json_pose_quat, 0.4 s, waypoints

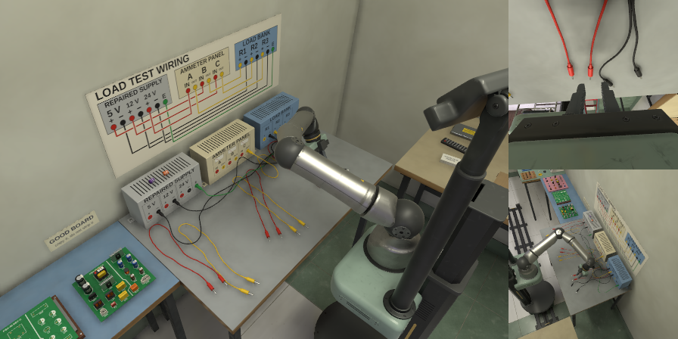R 441 -206 873, -50 -1 -87, 1 -100 0, 26. Base. Camera -112 799 1868, 51 -54 -67, -73 -68 -1
{"arm": {"position": [0.441, -0.206, 0.873], "rotation": [0.002, 0.966, 0.005, -0.258], "gripper": 0.026}, "base": [0.000, 0.000, 0.000]}

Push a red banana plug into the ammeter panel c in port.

{"arm": {"position": [0.435, -0.204, 0.868], "rotation": [-0.015, 0.964, -0.050, -0.260]}}
